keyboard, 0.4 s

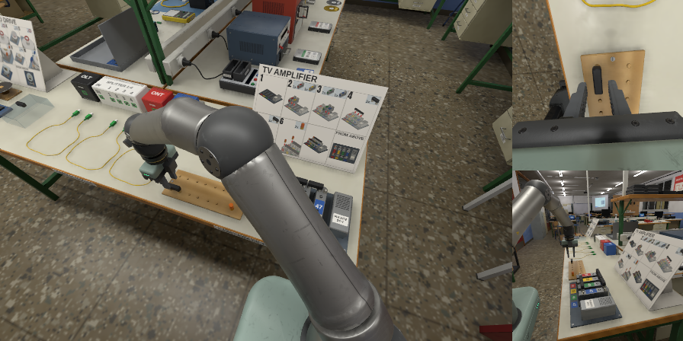R -279 610 408, -1 100 0, 33 0 94, 30. Camera 677, 0 81 59, 100 0 0

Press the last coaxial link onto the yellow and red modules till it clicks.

> d1 f9 x3
